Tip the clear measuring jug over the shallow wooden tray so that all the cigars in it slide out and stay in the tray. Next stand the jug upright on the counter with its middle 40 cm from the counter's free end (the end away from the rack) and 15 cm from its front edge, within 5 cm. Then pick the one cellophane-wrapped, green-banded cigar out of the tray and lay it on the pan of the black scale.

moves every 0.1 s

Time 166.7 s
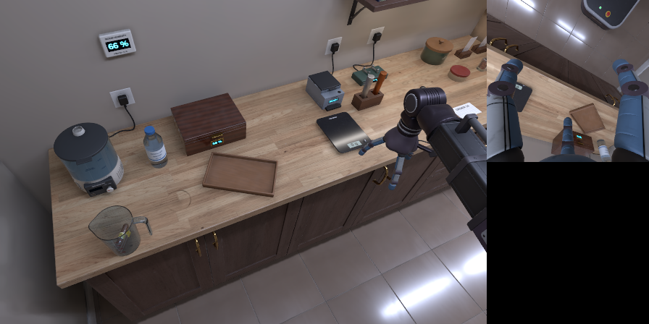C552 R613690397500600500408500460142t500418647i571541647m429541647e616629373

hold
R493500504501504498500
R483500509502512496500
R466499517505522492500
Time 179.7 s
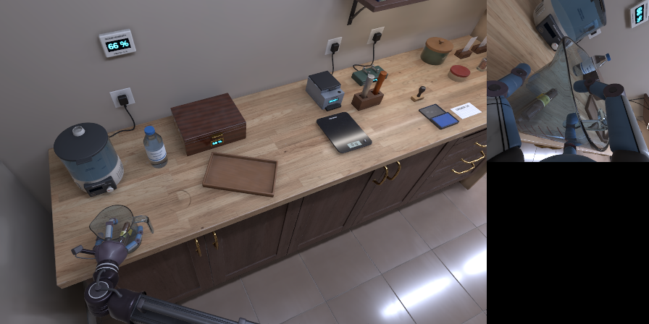C552 R402731364484526595583452527091t500430646i516509641m442541646e436715299

R501491500504500501500
R504483502508500502500
R517475508512502502500t500521502m520472501
R533471516514503502500
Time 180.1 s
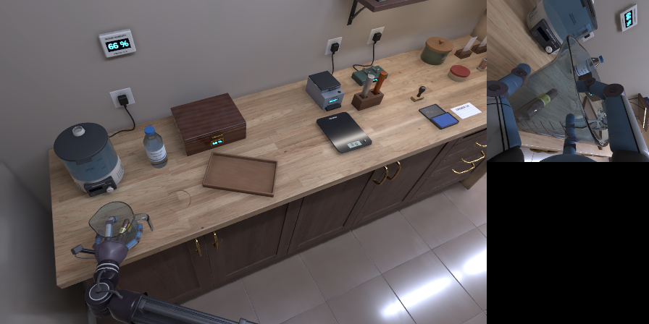C552 R403726365484518597584451523090t500430646i516509641m442540646e437715299

R549474524512505501500
R558480528509506501500
R562488531506507501500
R563493531503508500500
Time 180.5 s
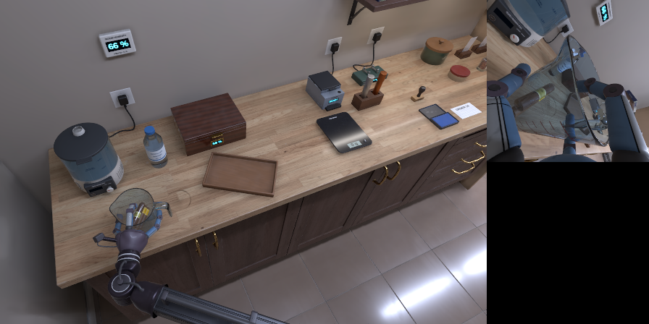C552 R421719374490506599586450512090t500430646i516509641m442540646e451715305

R564496532502508500500
R564498532501508499500m519472501
R565499532500507498500
R564500532500507496500
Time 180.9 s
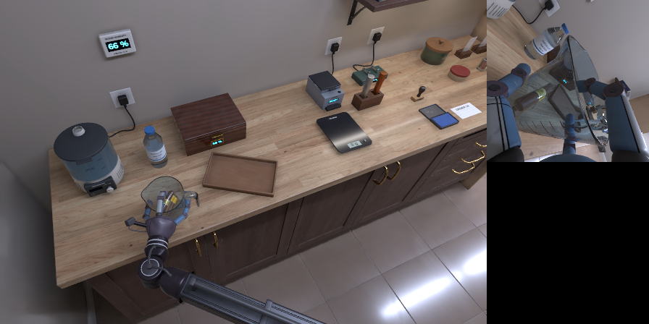C552 R443718385499505600586449503091t500430646i516509641m441539646e467715314

R564500532500507492500
R564499532500507489500
R564499531499507486500
R564499532499507483500
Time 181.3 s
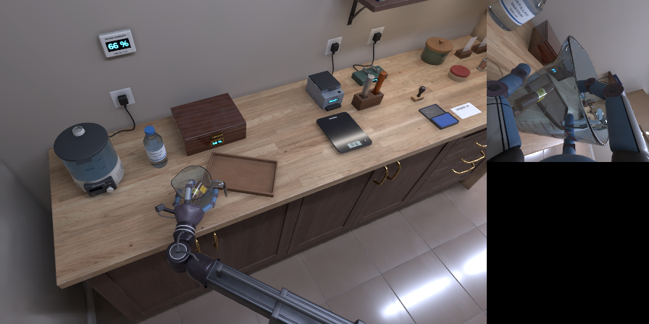C552 R465718395508505600580440497091t500430646i516509641m441539646e483715323

R563500532498507480500
R563500532497506478500
R563500531496506477500
R562500531496506477500
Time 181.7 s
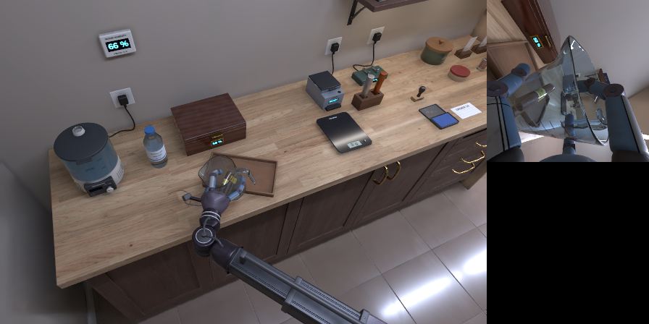C552 R487718406516505599563422494091t500430646i516509641m441539646e498715332

R561500530495506477500
R560501530494506477500
R561502530493506477500
R561503531492505477500
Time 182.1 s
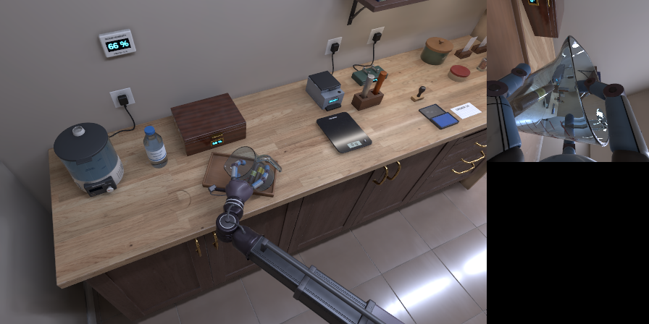C552 R508718417524505597539408495091t500430646i516509641m441539646e513715342

R559504530492505479500
R556504528492505481500
R546504523493504485500
R535503517495503489500
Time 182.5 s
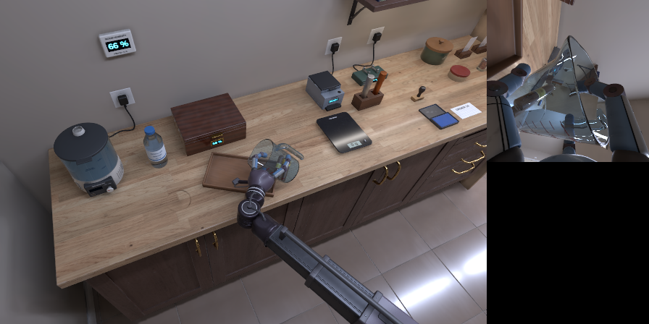C552 R527720426531508595517401503091t500430646i516509641m441539646e526715351

R520502510497502494500
R509501504
Rm519472500
hold
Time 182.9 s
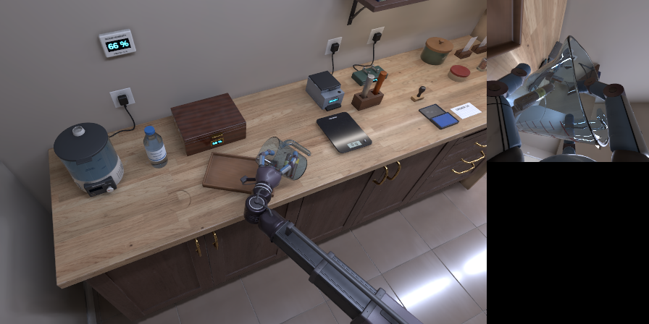C552 R532720429533509594511401505091t500430646i516509641m440539646e530715353

hold
R499501501498500496500
R498503501496499492500
R497506503493499488500
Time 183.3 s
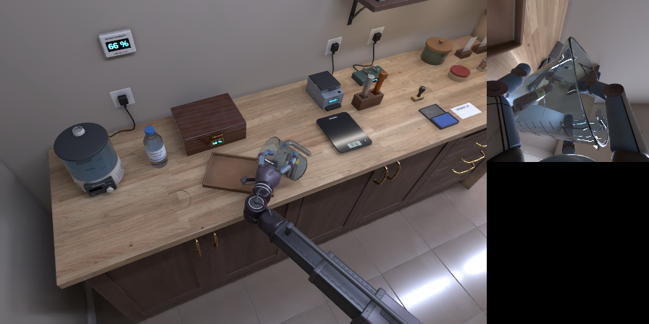C552 R532720429533509594510401506091t500430646i516509641m439538646e529715354

R496508504490498484500
R495509505489497482500
R494510506487497481500
R493511507487496480500
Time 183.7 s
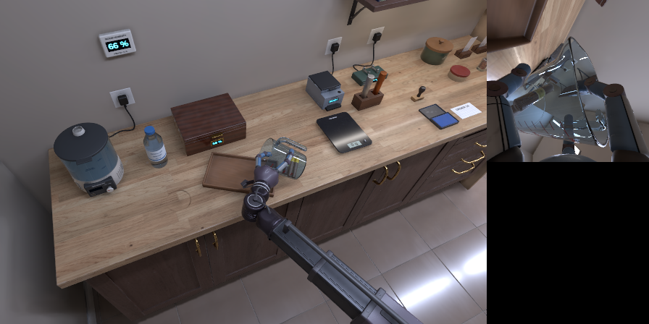C552 R531724430533514593489402519091t500430646i516509641m439538646e528715355

R492511508487496480500
R491510508488496480500m522474501
R491509508489496480500
R491508507490495481500
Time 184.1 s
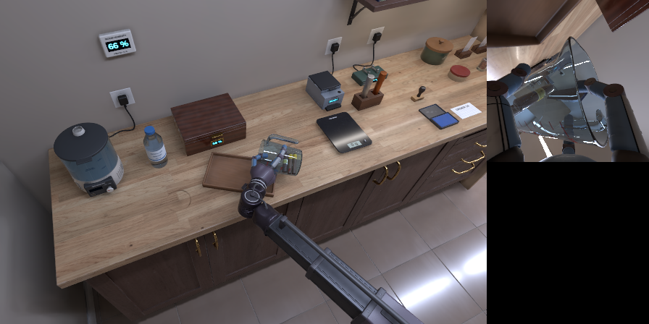C552 R528727433533521592466412532091t500430646i516509641m439538646e525714359

R491506506491495481500
R491504506492495483500
R491503505492496484500
R492503505493497486500
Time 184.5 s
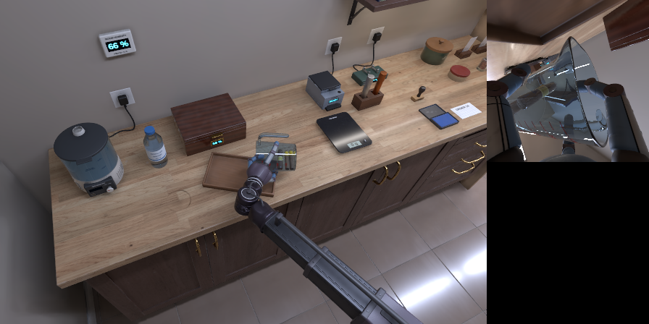C552 R525729435532523592446425538091t500430646i516509641m439538646e522715361

R493502504494497487500
R493500503495497488500
R493500503496496488500
R492499503496497488500
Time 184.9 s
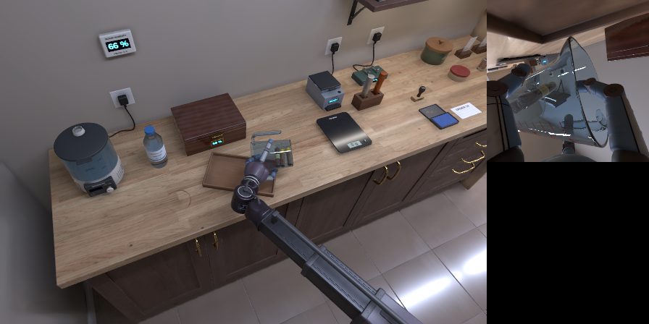C552 R522730436533524591435436540091t500430646i516509641m439538646e520715363

R492500503496497488500
R492500503496497488500
R493500503496497488500
R493499503496497489500
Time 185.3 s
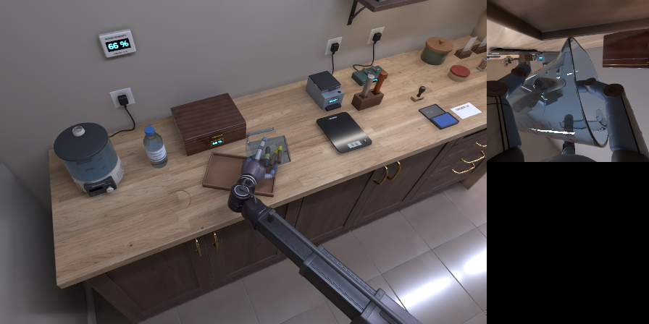C552 R520730438533524591425448541091t500430646i516509641m439538646e517715364

R494500502496497490500
R494500502497497490500
R496500502497497491500
R498499502497498492500
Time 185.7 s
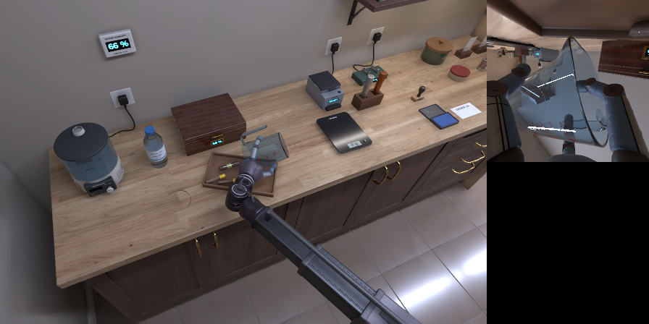C552 R518730438532524592418459540091t500430646i516509641m439538646e516715365

R500500501497498492500
R503500501497498492500
R506500500497498492500
R511500500497498493500
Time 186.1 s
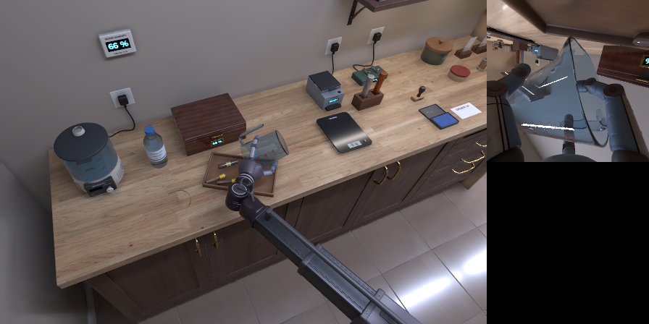C552 R518730439532524591414468539091t500430646i516509641m439539646e516715365

R515500500497498493500
R518501499498498494500
R519500499498499496500
R514500499
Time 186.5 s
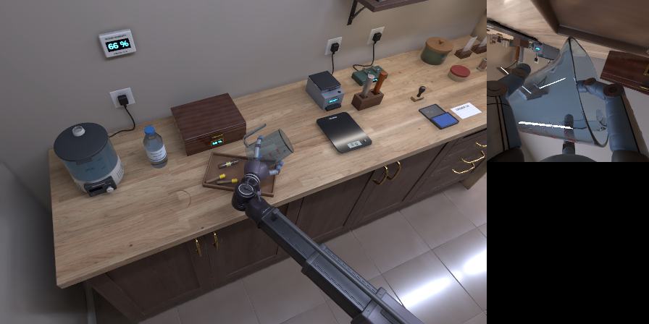C552 R523730439532525591411476538091t500430646i516509641m439539646e521715364

hold
R502500500
hold
hold
R494499497502500504500m522475501
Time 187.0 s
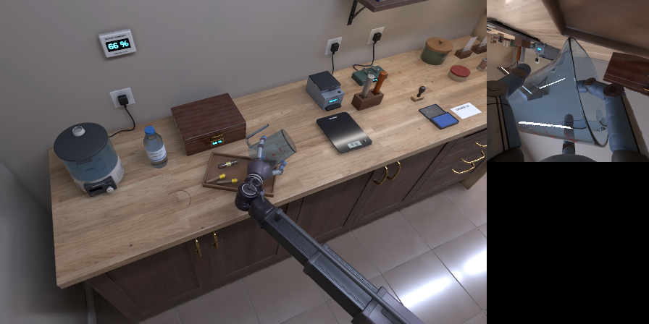C552 R525730438532525591411476538091t500430646i516509641m439539646e523715364

R486498494504501510500
R476498491507502518500
R469499488508502524500
R464499486509502529500
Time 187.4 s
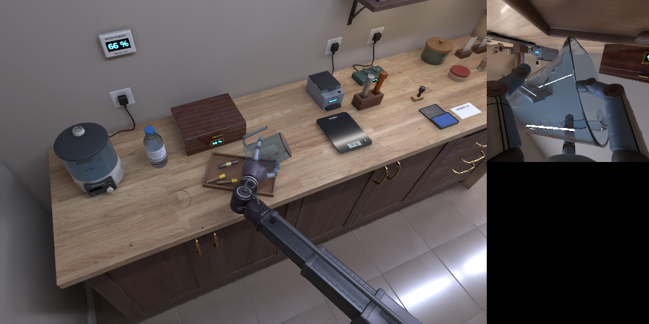C552 R519730436530524592417459538091t500430646i516509641m440539646e518715362

R461499484509502531500
R460498484510502532500
R459496484510502532500
R459494484510502532500
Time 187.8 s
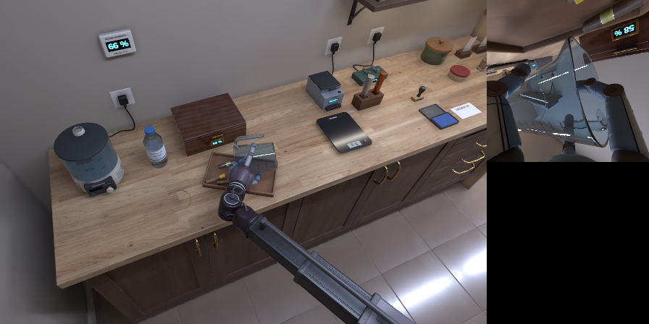C552 R505729431523523594439428533091t500430646i516509641m440539646e510715356

R459492484511501532500
R459489485512501531500
R459486484513500531500
R459484484513500531500
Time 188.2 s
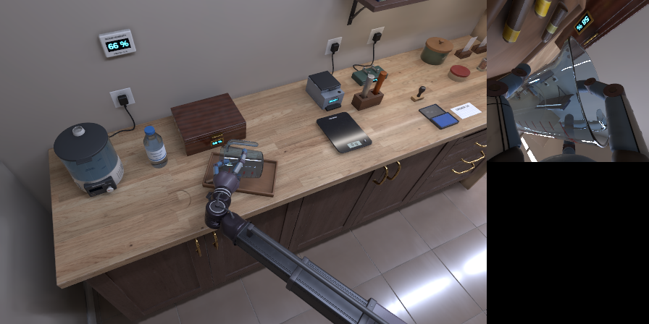C552 R491726426517518597471407522091t500430646i516509641m440539646e501715351

R459483484513499531500
R459484484512498531500
R459485484510497532500
R458488484509496532500
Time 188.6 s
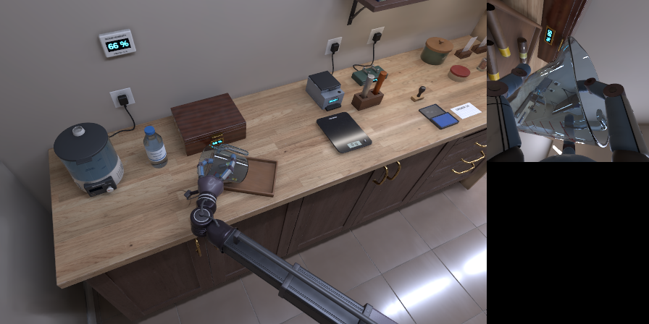C552 R477721420510509599506401508091t500430646i516509641m440539646e491715345

R458490483507496533500
R456493483505496533500
R456495483503496533500
R454497482502495533500
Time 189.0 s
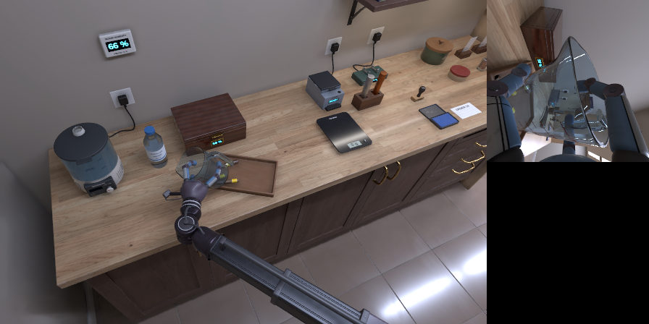C552 R462718414503505600544410503091t500430646i516509641m440539646e481715340

R454498482501494533500
R451499481499494533500
R449501481498494532500
R448510480493494527500
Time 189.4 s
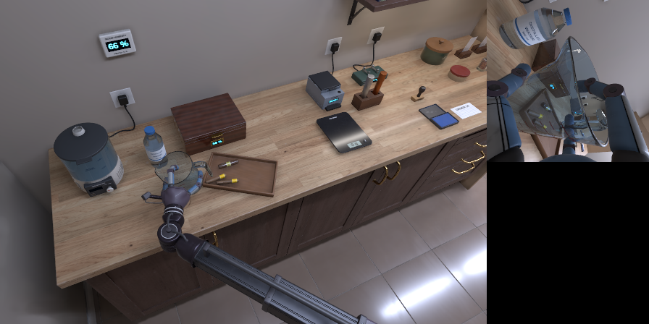C552 R445718408494504600574433507091t500430646i516509641m440539646e471715335

R450519481489495521500
R462526485485496512500
R476529491485497505500
R490527496486498500500
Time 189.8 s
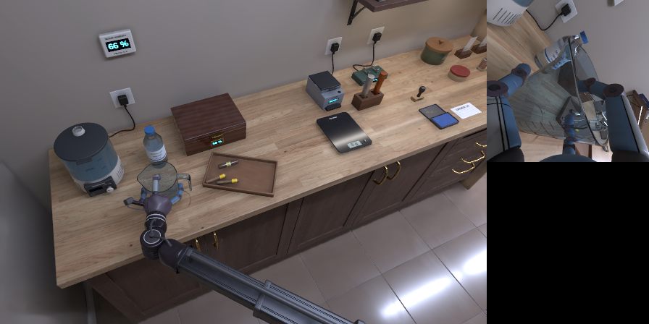C552 R431725403488517598585450519091t500430646i516509641m440539646e461715332

R497522499489499499500
R500514500493500499500
hold
hold
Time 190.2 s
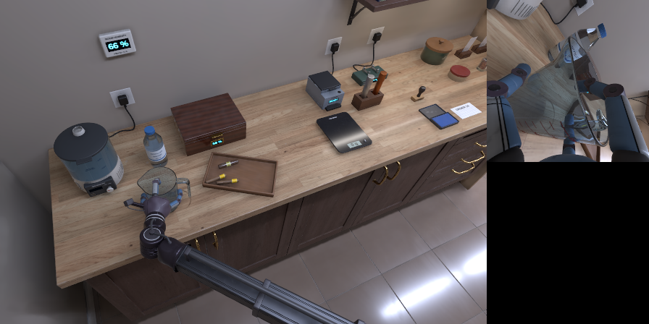C552 R430731402487527596584452524091t500430646i516509641m440539646e460715333

hold
hold
Rt500510501m512489502
Rt500501500m500500501
Rt500499500i501501500m499500500
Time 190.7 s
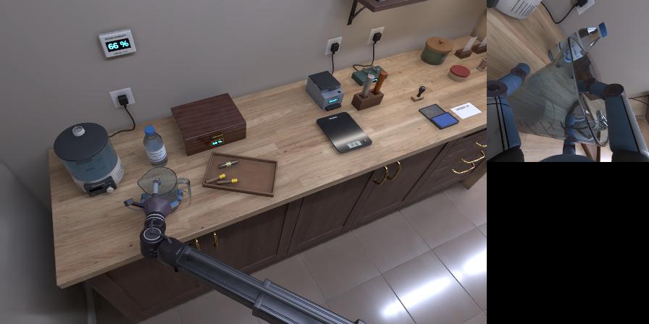C552 R430731402487527596584452525093t500429646i516509641m438541646e460715333

Rt500499500i502501500m499500500
Rt500498500i503501500m499500500
Rt500498500i503502500m499501500
Rt500496500i514508503m493502500
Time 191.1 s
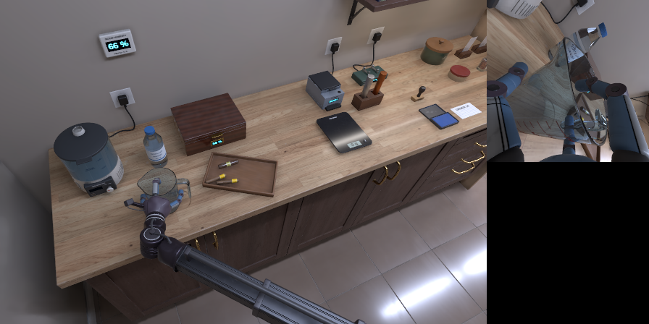C552 R430731402487527596584452525099t500426646i519511641m436541645e460715333

R500500500t500493500i525515505m492501501
Rt500493501i533519505
Rt500495501i535520502m499499501
Ri529517500
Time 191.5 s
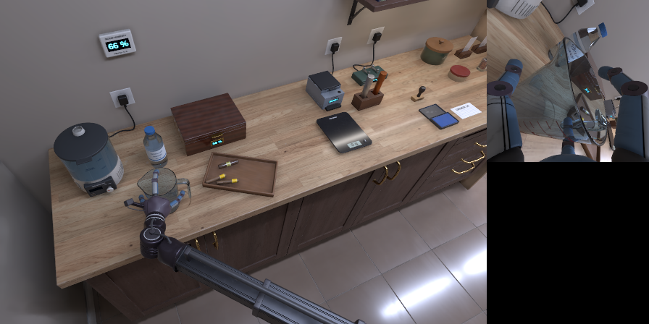C552 R430731402487527596584452525139t500417646i558533648m429542646e460715333

Ri518511499m501499500
Rm500499500
Rt500501500i503501500
R501500496i501500500
R502500488
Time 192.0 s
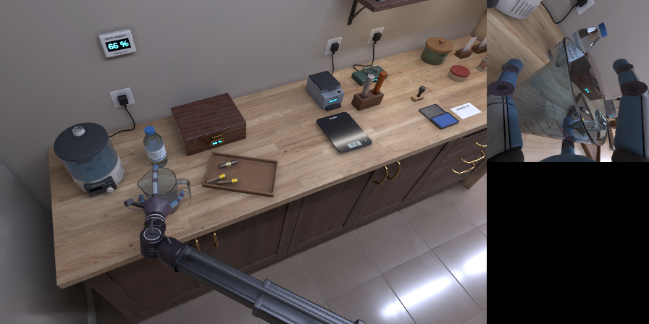C552 R430731402487527596584452525142t500418647i571541647m429541646e460715333

R503500477
R504500465
R505500459
R506500457
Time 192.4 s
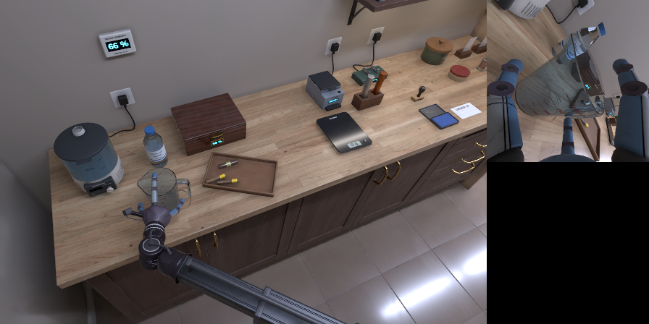C552 R431731392487527596584452525142t500418647i571541647m429541646e462715324

R506500462
R504500469
R503500480
hold
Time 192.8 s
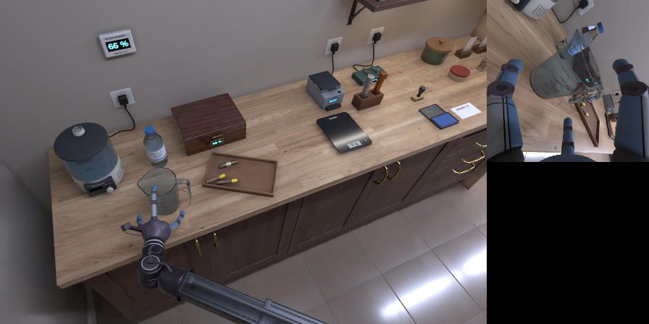C552 R433731381487527596584452525142t500418647i571541647m429541646e464715313

hold
hold
R500500500
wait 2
R500497500e500496500
R500490500e500490500
